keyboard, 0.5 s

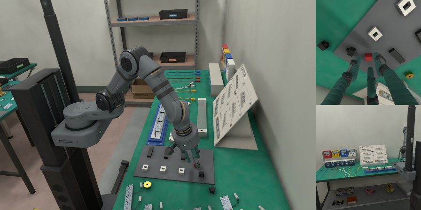R 114 676 684, 24 95 17, -95 20 24, 36. Base. Camera 734, -3 50 87, 100 7 0

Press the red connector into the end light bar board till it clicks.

> a3 f1 s2 i20 e34 l1
